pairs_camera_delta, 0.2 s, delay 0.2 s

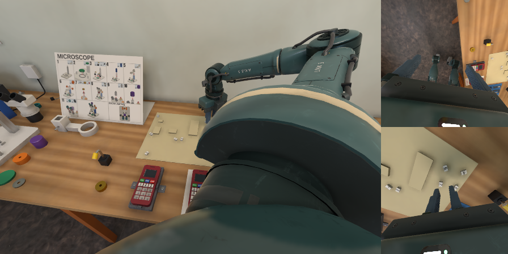R 90 -31 691, 0 74 68, 83 -37 41, 23. L -423 70 171, 0 73 68, 55 -57 61, 110. Base. Head -57 43. Camera 1288, 0 -73 -68

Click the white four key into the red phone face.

R: position x=+36 y=-19 z=+48 rotation rx=+0.3 ry=-5.6 rz=-4.9 | L: position x=+0 y=+0 z=+0 | base forward=+0 left=+0 turn_left=+0.0 | head pan=+0.1 tilt=-0.1
